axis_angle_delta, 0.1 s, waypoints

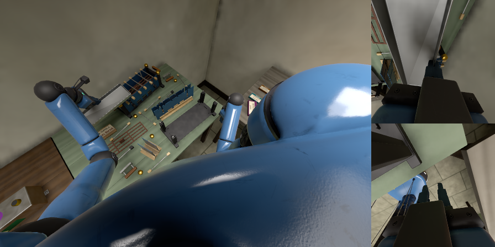R 326 -421 27, 0 0 -100, 0 -100 0, 24. L 643 239 225, 40 -21 -89, 87 38 30, 2. Base. Camera 87 -26 770, 39 -18 -90, -42 -91 0

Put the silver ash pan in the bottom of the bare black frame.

right position: 0.0 0.0 0.1; rotation: -0.96 -0.20 0.20 0.2
left position: -1.8 -7.5 0.5; rotation: 0.47 0.85 -0.23 2.1; gripper: 0.0
base: 0.0 0.0 0.0
